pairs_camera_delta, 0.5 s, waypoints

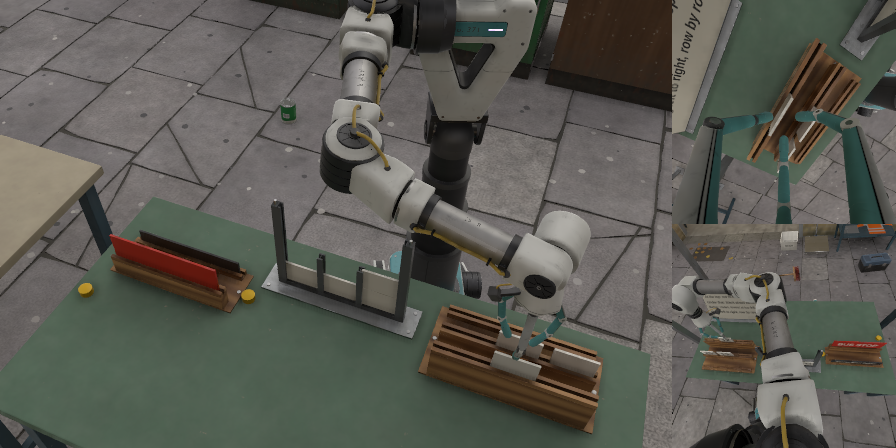R 345 224 1202, 0 68 74, 38 -68 63, 40, tips 0 -26 200, 23 13 200, -23 13 200. Base. Camera 1223, 0 -68 -73

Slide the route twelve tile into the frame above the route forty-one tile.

position x=+6 y=+41 z=+35 rotation rx=-0.6 ry=+0.3 rz=-0.2 grip=-1 thumb thumb_x=+0 thumb_y=+0 thumb_z=+0 index index_x=+0 index_y=+0 index_z=+0 middle middle_x=+0 middle_y=+0 middle_z=+0 | base forward=+0 left=+0 turn_left=+0.0
